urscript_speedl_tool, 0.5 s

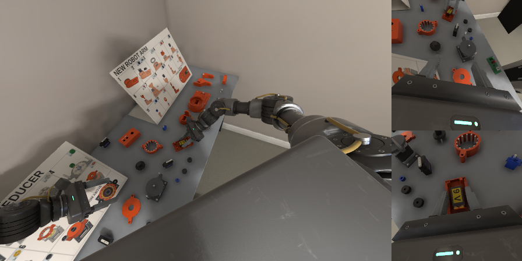R -73 687 401, -70 63 -34, -44 0 90, 39. L -314 553 120, 60 64 48, 62 0 -79, 74. Base. Camera 713, 0 82 57, 100 0 0

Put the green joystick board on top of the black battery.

speedl(in_tool([0.050, -0.013, -0.030, 0.03, 0.00, -0.02]), a=5) # right
rq_move(164) # right
speedl(in_tool([0.000, 0.000, 0.000, 0.00, 0.00, 0.00]), a=5) # left
rq_move(83) # left
set_base([0.000, 0.000, 0.000])
